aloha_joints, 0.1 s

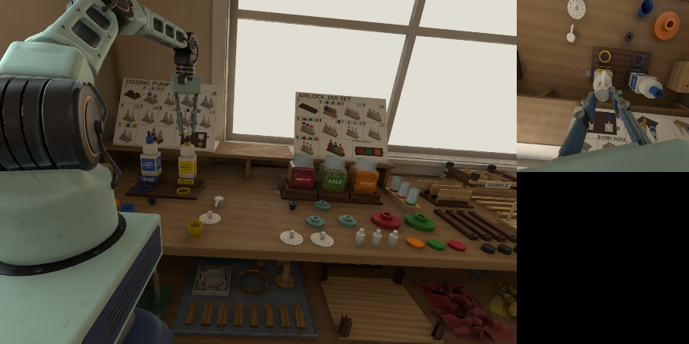R joints -19 58 -48 51 39 84 142, 679 -5 1100, 0 -1 -100, -37 93 -1, 30. Torso joints 444. Base. Camera -260 -239 1289, 94 -4 -35, -2 -100 8
[-0.325, 1.011, -0.833, 0.889, 0.674, 1.465, 2.476, 0.22, 0.444, 0.000, 0.000, 0.000]

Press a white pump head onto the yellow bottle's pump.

[-0.328, 1.020, -0.829, 0.905, 0.677, 1.445, 2.472, 0.01, 0.444, 0.000, 0.000, 0.000]
